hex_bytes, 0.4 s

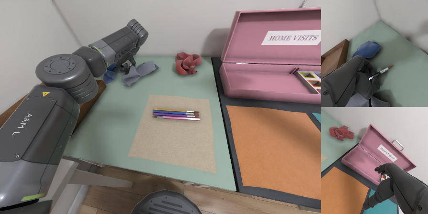R 388 144 172, 0 100 0, 19 0 98, 96, tips 15 -12 123, 21 106 124, 4 106 125, -13 107 122, -28 104 102. L -207 342 543, 1 99 12, 99 1 -11, 0, tips 18 -35 105, 19 -56 107, 6 -44 72, -10 -40 64, -21 -40 58. Base. Head 12 32. Camera 1116, -6 79 61, 100 7 0

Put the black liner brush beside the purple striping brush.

80080080080080080000080080080080080080080080080080080080080080080080E7FF7BD800800800FE88008008008008008008018007F48008008007FE8037F3800800800800800
